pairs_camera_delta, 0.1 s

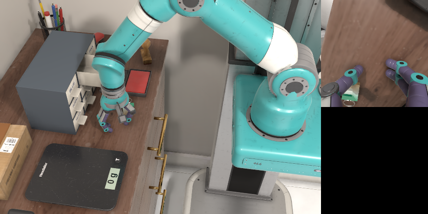R -119 47 1037, -1 69 72, -93 26 -26, 34, tips 0 -25 122, 10 24 123, -10 24 123. Camera 792, 0 -70 -72

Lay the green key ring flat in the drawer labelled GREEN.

position x=+0 y=-7 z=-6 rotation rx=+3.8 ry=-1.3 rz=+1.2 grip=+1 thumb thumb_x=+0 thumb_y=+0 thumb_z=+0 index index_x=+0 index_y=+1 index_z=+0 middle middle_x=+0 middle_y=+1 middle_z=+0
